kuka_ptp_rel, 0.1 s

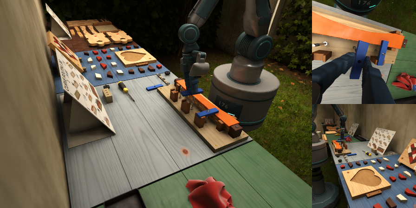R joints 27 15 133 22 41 -16, 369 -102 144, 1 27 -96, 47 85 24, 24. Torso joints 173. Base. Camera 1054 260 597, -62 -53 -58, -66 75 3

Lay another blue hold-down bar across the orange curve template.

PTP_REL {A1 0.35, A2 0.62, A3 0.55, A4 0.34, A5 -0.54, A6 -2.02}
GRIP(0.0)
